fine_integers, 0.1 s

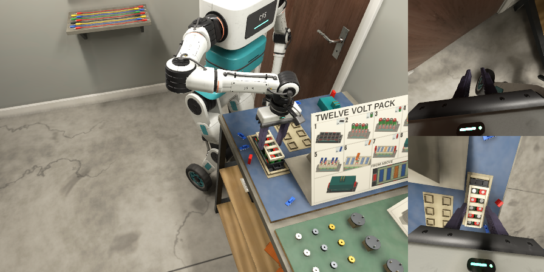R 442 -321 934, -1 1 -100, -54 -84 0, 57. L 110 330 369, 0 0 -100, 57 -82 0, 30. Base. Camera 689 -947 1672, -45 50 -74, 74 67 0
44240,-32148,93374,-30109,8867,209,5689,10958,33047,36899,29990,9311,32,2960,0,0,0

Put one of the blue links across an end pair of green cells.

43938,-32244,95230,-30490,7371,255,5689,10957,33053,36899,29991,9311,36,2960,0,0,0
